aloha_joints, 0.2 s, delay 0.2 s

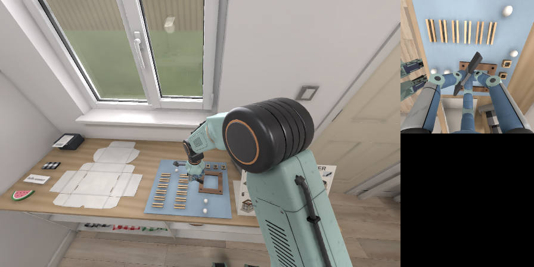R joints -31 34 104 -5 36 63, 409 264 137, 0 1 -100, 89 -46 -1, 0, tips 0 -10 145, 5 5 145, -4 5 145. Torso joints 284. Base. Camera 54 215 790, 73 5 -69, 6 -100 0
[-0.546, 0.588, 1.808, -0.093, 0.635, 1.097, 0.00, 0.000, -0.010, 0.145, 0.005, 0.005, 0.145, -0.004, 0.005, 0.145, 0.284, 0.000, 0.000, 0.000]

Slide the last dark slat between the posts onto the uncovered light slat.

[-0.359, 0.553, 1.782, -0.065, 0.689, 1.107, 0.36, 0.000, 0.025, 0.117, -0.032, -0.019, 0.100, 0.033, -0.019, 0.100, 0.284, 0.000, 0.000, 0.000]
